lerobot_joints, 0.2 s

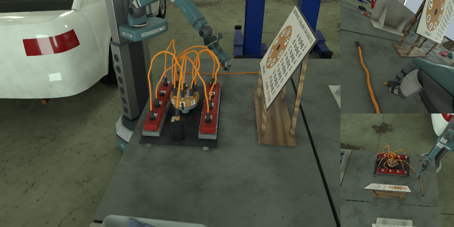R joints -2 55 75 11 19, 777 53 906, 5 20 -98, 97 -23 0, 3, tips 15 33 124, 16 56 125, 6 44 63. Torso joints 664. Base. Camera 1786 -1186 1660, -65 52 -55, 66 75 -7
{"j1.pos": -2.2, "j2.pos": 55.3, "j3.pos": 75.4, "j4.pos": 10.6, "j5.pos": 19.3, "grip.pos": 3, "thumb_x.pos": 14.5, "thumb_y.pos": 32.7, "thumb_z.pos": 124.0, "index_x.pos": 16.2, "index_y.pos": 56.5, "index_z.pos": 124.8, "middle_x.pos": 6.5, "middle_y.pos": 44.2, "middle_z.pos": 63.4, "t1.pos": 664.4, "forward.pos": 0.0, "left.pos": 0.0, "turn_left.pos": 0.0}

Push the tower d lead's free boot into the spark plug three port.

{"j1.pos": -1.3, "j2.pos": 49.3, "j3.pos": 78.8, "j4.pos": 12.2, "j5.pos": 14.4, "grip.pos": 0, "thumb_x.pos": 19.3, "thumb_y.pos": 64.0, "thumb_z.pos": 110.4, "index_x.pos": 22.6, "index_y.pos": 26.2, "index_z.pos": 108.2, "middle_x.pos": 6.4, "middle_y.pos": 44.1, "middle_z.pos": 63.2, "t1.pos": 664.4, "forward.pos": 0.0, "left.pos": 0.0, "turn_left.pos": 0.0}
